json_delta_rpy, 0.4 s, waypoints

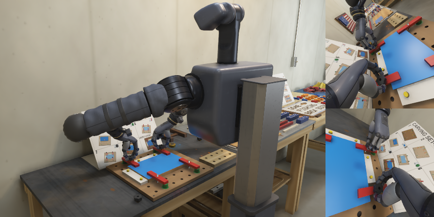R 472 -2 52, 0 0 -100, 51 86 0, 25, tips 14 27 124, 24 67 125, 5 67 125, -10 42 56, -22 42 51. L 447 197 51, 0 1 -100, -27 96 1, 25, tips 14 -27 124, 24 -66 125, 7 -67 125, -10 -41 57, -21 -41 52. Base. Camera -647 763 628, 79 -55 -26, -57 -82 0

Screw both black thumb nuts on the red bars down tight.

{"right": {"position": {"x": 1.6, "y": 0.2, "z": -0.1}, "rotation": {"roll": -0.1, "pitch": -0.2, "yaw": -41.8}, "grip": 0.11, "thumb": {"thumb_x": 2.6, "thumb_y": 19.2, "thumb_z": -6.0}, "index": {"index_x": -1.6, "index_y": -10.7, "index_z": -3.0}, "middle": {"middle_x": 0.0, "middle_y": -7.9, "middle_z": -2.7}, "ring": {"ring_x": -0.3, "ring_y": 0.2, "ring_z": -0.1}, "little": {"little_x": 0.7, "little_y": -0.7, "little_z": 0.4}}, "left": {"position": {"x": 0.0, "y": -0.4, "z": -0.2}, "rotation": {"roll": 0.0, "pitch": 0.0, "yaw": -45.6}, "grip": 0.11, "thumb": {"thumb_x": 1.3, "thumb_y": -16.8, "thumb_z": -4.6}, "index": {"index_x": -1.4, "index_y": 7.8, "index_z": -2.8}, "middle": {"middle_x": -0.2, "middle_y": 7.7, "middle_z": -2.9}, "ring": {"ring_x": 0.2, "ring_y": -1.7, "ring_z": -1.1}, "little": {"little_x": 0.5, "little_y": 0.0, "little_z": -0.2}}, "base": {"forward": 0.2, "left": 0.0, "turn_left": 0.0}}
